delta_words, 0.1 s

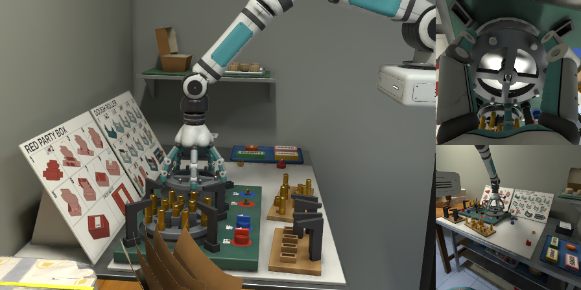R -58 425 1381, 0 100 0, 62 0 -79, 155, tips 0 -88 147, 80 -27 147, 49 68 147, -51 68 147, -83 -27 146. Base. Camera 525, 0 24 97, 100 -2 0

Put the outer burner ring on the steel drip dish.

R down 14 tipaway 0 close 15t500526505i453518501m471463502r529461502l549517502 B500500500
